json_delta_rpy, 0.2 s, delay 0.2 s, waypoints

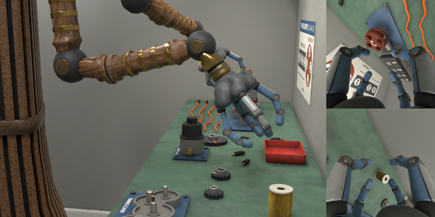R 618 -550 188, 54 -30 -79, -15 -95 27, 79, tips 0 -50 179, 49 0 179, 0 49 179, -49 0 179. L 781 242 202, 62 0 -79, -78 9 -61, 89, tips 0 55 179, 55 0 179, 0 -54 179, -55 0 179. Base. Camera 174 -1655 500, 15 97 -21, 99 -16 0

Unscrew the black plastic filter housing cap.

{"right": {"position": {"x": 1.0, "y": 0.1, "z": -0.6}, "index": {"index_x": 0.4, "index_y": 0.0, "index_z": 0.1}, "middle": {"middle_x": 0.0, "middle_y": 0.4, "middle_z": 0.1}, "ring": {"ring_x": -0.4, "ring_y": 0.0, "ring_z": 0.1}}, "left": {"position": {"x": -23.3, "y": -36.4, "z": 0.0}, "rotation": {"roll": 8.4, "pitch": 1.3, "yaw": -14.3}, "thumb": {"thumb_x": 0.0, "thumb_y": 0.2, "thumb_z": 0.0}, "index": {"index_x": -0.5, "index_y": 0.0, "index_z": 0.1}, "middle": {"middle_x": 0.0, "middle_y": -0.2, "middle_z": 0.1}, "ring": {"ring_x": 0.1, "ring_y": 0.0, "ring_z": 0.1}}, "base": {"forward": 0.0, "left": 0.2, "turn_left": 0.0}}
